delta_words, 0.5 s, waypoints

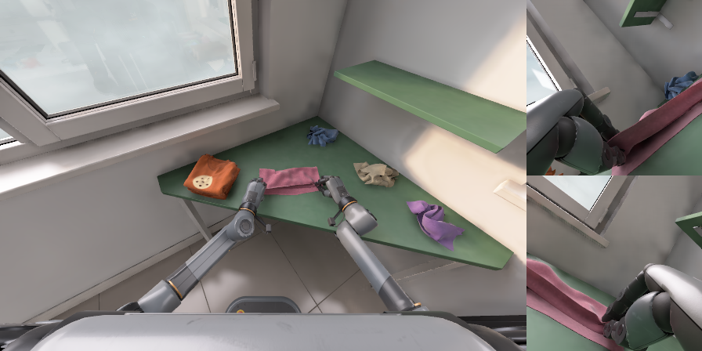R 236 601 442, -30 71 63, -13 -69 72, 0, tips 16 41 123, 24 52 125, 6 51 126, -13 48 121. L 0 601 436, 20 64 74, -18 77 -61, 0, tips 14 -39 124, 24 -49 124, 6 -51 126, -13 -47 120. Base. Head 0 50. Camera 1406, 0 77 64, 100 0 0

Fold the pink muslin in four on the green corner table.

R right 1 up 2 tipaway 0 open 6t501488500i501508499m500512500r498521502 L up 3 away 1 open 7t502510499i501485501m500489499r498482501 B500500500
